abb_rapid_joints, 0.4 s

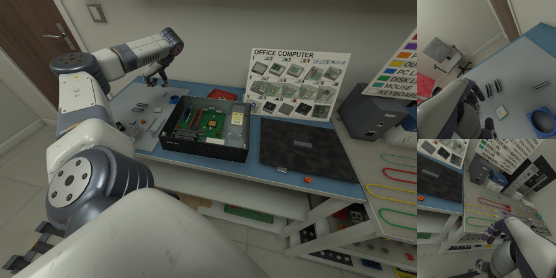R joints 121 78 -103 139 74 -79 63, 421 -269 186, 0 0 -100, 100 0 0, 37, tips 15 20 124, 24 73 125, 6 73 125, -10 40 66, -22 39 60. L joints 111 80 -111 74 62 -110 118, 406 699 130, 0 -1 -100, 65 -76 1, 22, tips 16 -21 106, 17 -72 107, 6 -44 74, -10 -40 66, -21 -39 59. Torso joints 598. Base. Head 45 48. Camera 105 56 508, 47 48 -74, 71 -70 0
T_ROB_R: MoveAbsJ [120.7,78.0,-103.1,139.3,74.5,-78.6,62.9], vmax, fine, tool0;
T_ROB_R: g_MoveTo 37.4;
T_ROB_R: Set_thumb [14.5,20.4,124.0];
T_ROB_R: Set_index [23.9,72.6,125.2];
T_ROB_R: Set_middle [6.4,72.9,125.1];
T_ROB_R: Set_ring [-9.9,40.0,66.0];
T_ROB_R: Set_little [-21.6,39.0,59.6];
T_ROB_L: MoveAbsJ [111.4,79.7,-111.4,74.1,62.1,-110.3,118.4], vmax, fine, tool0;
T_ROB_L: g_MoveTo 21.7;
T_ROB_L: Set_thumb [16.5,-21.3,106.4];
T_ROB_L: Set_index [16.6,-72.3,107.3];
T_ROB_L: Set_middle [6.2,-43.7,74.3];
T_ROB_L: Set_ring [-9.8,-40.2,66.2];
T_ROB_L: Set_little [-21.3,-39.3,59.3];
Set_torso [598.3];
Set_base [0.0,0.0,0.0];
Set_head [45.2,48.0];

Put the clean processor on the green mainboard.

T_ROB_R: MoveAbsJ [120.8,78.0,-103.0,139.2,74.6,-78.8,62.9], vmax, fine, tool0;
T_ROB_R: Set_thumb [14.6,20.3,124.0];
T_ROB_R: Set_index [23.7,72.8,125.0];
T_ROB_R: Set_middle [6.4,73.1,125.2];
T_ROB_R: Set_ring [-10.0,40.2,65.5];
T_ROB_R: Set_little [-21.3,39.1,59.3];
T_ROB_L: MoveAbsJ [104.9,82.2,-112.9,73.2,64.7,-105.4,125.4], vmax, fine, tool0;
T_ROB_L: g_MoveTo 21.8;
T_ROB_L: Set_thumb [16.4,-21.4,106.7];
T_ROB_L: Set_index [16.2,-72.3,107.5];
T_ROB_L: Set_middle [6.2,-43.7,74.4];
T_ROB_L: Set_ring [-9.9,-40.4,65.9];
T_ROB_L: Set_little [-21.1,-39.3,59.3];
Set_base [-0.2,0.1,0.0];
Set_head [45.1,48.0];
